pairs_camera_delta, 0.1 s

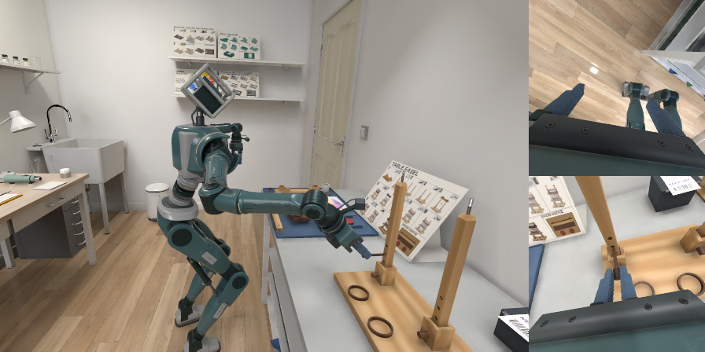R 275 208 723, 71 65 27, 12 28 -95, 13. L -181 -101 1707, -3 96 28, 44 26 -86, 110. Base. Camera 514, 3 -96 -28

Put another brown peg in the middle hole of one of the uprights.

R: position x=+7 y=+1 z=+1 rotation rx=+0.0 ry=+0.1 rz=+0.0 grip=-13 | L: position x=+0 y=+0 z=+0 | base forward=+0 left=+0 turn_left=+0.0
